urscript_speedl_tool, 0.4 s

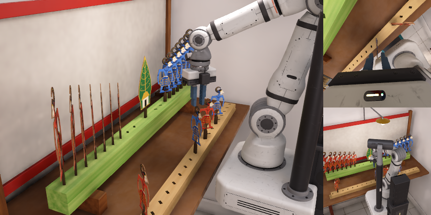R 129 422 1091, 0 100 -1, 90 0 43, 22. Base. Camera 1468, 0 38 93, 100 0 0

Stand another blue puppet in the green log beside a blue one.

speedl(in_tool([-0.001, 0.002, 0.101, 0.00, 0.00, 0.00]), a=5)
rq_move(204)
set_base([0.000, 0.000, 0.000])
